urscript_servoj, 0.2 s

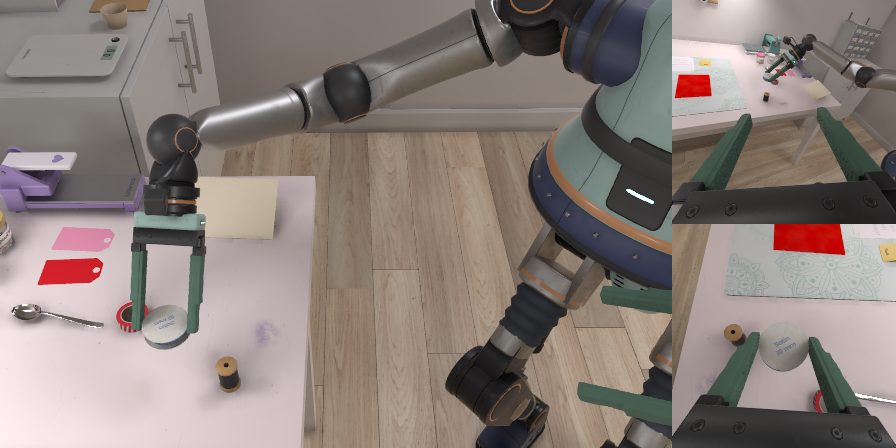R joints 50 42 -26 62 76 -71 136, 632 -348 91, 51 43 -74, 65 -76 1, 59. L joints 35 32 -6 116 -86 79 -8, 442 99 290, 26 -92 -31, -88 -36 32, 80. Torso joints 276. Camera 841 189 760, -50 -53 -69, -71 70 -2
servoj([0.8751, 0.7325, -0.4543, 1.0765, 1.3235, -1.2351, 2.3664]) # right
rq_move(67) # right
servoj([0.6069, 0.5644, -0.1050, 2.0215, -1.4952, 1.3770, -0.1349]) # left
rq_move(0) # left
set_torso([0.276])

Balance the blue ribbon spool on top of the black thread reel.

servoj([0.8361, 0.7404, -0.4554, 1.1668, 1.3069, -1.2244, 2.4360]) # right
rq_move(79) # right
